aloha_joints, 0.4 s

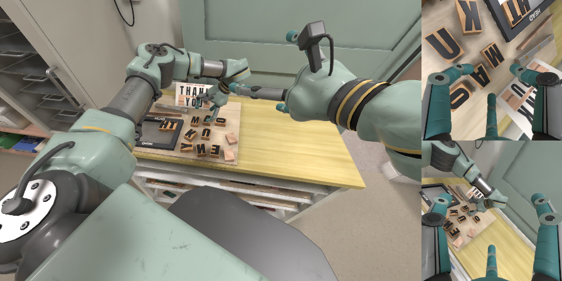R joints 115 28 -89 142 58 -71 -159, 413 80 379, 60 74 -29, 78 -63 0, 142, tips 0 -82 147, 71 41 147, -71 41 147. L joints 95 29 -111 71 -140 124 105, 566 335 79, -15 49 -86, -26 82 51, 72, tips 0 44 147, 38 -22 147, -38 -22 146. Torso joints 315. Base. Camera 93 38 545, 55 32 -77, 50 -87 0
[1.655, 0.510, -1.933, 1.245, -2.436, 2.172, 1.833, 0.51, 0.000, 0.044, 0.147, 0.038, -0.022, 0.147, -0.038, -0.022, 0.146, 2.012, 0.488, -1.554, 2.479, 1.005, -1.231, -2.780, 1.00, 0.000, -0.082, 0.147, 0.071, 0.041, 0.147, -0.071, 0.041, 0.147, 0.315, 0.000, 0.000, 0.000]

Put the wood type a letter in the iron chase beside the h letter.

[1.590, 0.518, -1.917, 1.234, -2.452, 2.119, 1.868, 0.51, 0.000, 0.044, 0.147, 0.038, -0.022, 0.147, -0.038, -0.022, 0.147, 2.012, 0.489, -1.554, 2.480, 1.005, -1.231, -2.780, 1.00, 0.000, -0.082, 0.147, 0.071, 0.041, 0.147, -0.071, 0.041, 0.147, 0.315, 0.000, 0.000, 0.000]
